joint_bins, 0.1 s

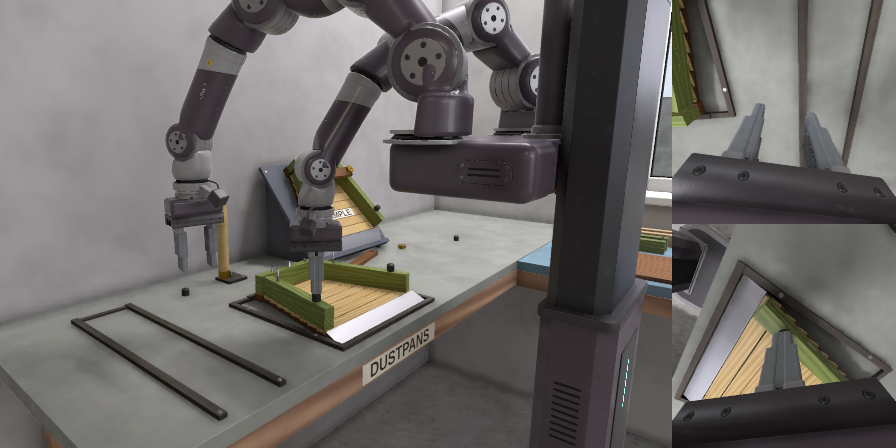R joints -60 48 50 49 0 32 104, 284 200 91, 0 0 -100, 70 71 0, 0. L joints 22 37 47 67 1 29 -36, 453 345 140, 1 -1 -100, 24 97 0, 44. Torso joints 830. Base. Camera -307 820 388, 64 -74 -20, -75 -66 0

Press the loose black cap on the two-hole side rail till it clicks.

128 132 127 126 128 128 128 0 128 129 127 127 128 129 128 120 128 128 128 128
